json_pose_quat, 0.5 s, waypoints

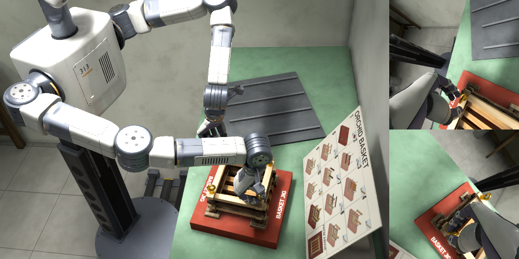R 669 -26 175, 39 27 -88, -80 -37 -47, 7, tips 13 34 124, 22 50 122, 7 62 125, -10 43 56, -22 41 51. L 484 98 199, 43 -20 -88, 84 -26 47, 18, tips 15 -30 125, 24 -63 125, 6 -63 125, -10 -40 66, -22 -39 59. Base. Camera 968 -679 1198, -43 57 -70, 86 49 -12
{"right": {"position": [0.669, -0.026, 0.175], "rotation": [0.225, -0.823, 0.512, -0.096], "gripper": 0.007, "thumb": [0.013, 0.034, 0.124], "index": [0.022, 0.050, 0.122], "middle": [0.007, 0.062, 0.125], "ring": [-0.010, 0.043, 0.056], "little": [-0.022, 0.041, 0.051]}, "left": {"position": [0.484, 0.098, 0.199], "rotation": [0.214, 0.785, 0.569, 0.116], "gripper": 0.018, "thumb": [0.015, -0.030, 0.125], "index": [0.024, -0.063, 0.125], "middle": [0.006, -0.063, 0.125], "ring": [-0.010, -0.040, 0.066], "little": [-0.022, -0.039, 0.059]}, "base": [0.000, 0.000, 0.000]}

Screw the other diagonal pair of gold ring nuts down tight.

{"right": {"position": [0.669, -0.026, 0.174], "rotation": [0.221, -0.794, 0.556, -0.107], "gripper": 0.000, "thumb": [0.020, 0.052, 0.118], "index": [0.022, 0.051, 0.122], "middle": [0.006, 0.052, 0.122], "little": [-0.021, 0.041, 0.052]}, "left": {"position": [0.485, 0.097, 0.186], "rotation": [0.200, 0.720, 0.651, 0.138], "gripper": 0.017, "little": [-0.021, -0.039, 0.059]}}
